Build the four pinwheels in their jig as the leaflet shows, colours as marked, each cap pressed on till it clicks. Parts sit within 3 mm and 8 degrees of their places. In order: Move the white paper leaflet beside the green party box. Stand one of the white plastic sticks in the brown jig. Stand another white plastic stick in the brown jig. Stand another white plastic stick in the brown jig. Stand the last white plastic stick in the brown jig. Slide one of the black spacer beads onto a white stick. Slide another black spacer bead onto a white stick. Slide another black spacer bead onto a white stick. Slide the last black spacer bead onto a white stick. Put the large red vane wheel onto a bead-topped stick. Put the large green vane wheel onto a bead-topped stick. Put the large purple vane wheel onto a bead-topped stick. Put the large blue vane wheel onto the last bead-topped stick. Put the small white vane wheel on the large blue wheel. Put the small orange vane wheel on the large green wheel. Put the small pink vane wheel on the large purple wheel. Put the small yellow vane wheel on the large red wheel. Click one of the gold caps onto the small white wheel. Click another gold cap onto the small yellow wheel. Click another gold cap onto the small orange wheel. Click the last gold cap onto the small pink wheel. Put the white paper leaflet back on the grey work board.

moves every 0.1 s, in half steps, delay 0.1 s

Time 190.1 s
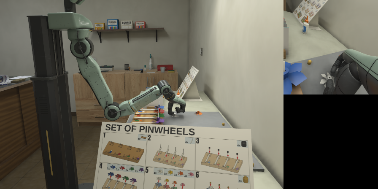C512 R552616613496598521588494547011t522535629i523578630m508553590r487549579e452597577

R499506502t500504500i501496500
Ri500496501m500500501r500500501
Ri500495500
Rt500502500i500495500
Ri501495500
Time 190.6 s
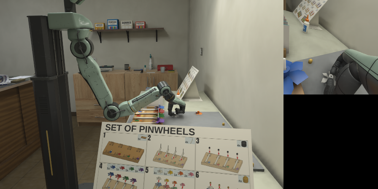C512 R552617614496598521588493547004t522539629i524573631m508553589r487549580e451597577

Rt500502500i501495500
Rt500499499i500499499
Rt500501498i500498498m500500498r500500498
R499494502t500504497i500497497m500499496r500500496
R499484502t501505498i501496498
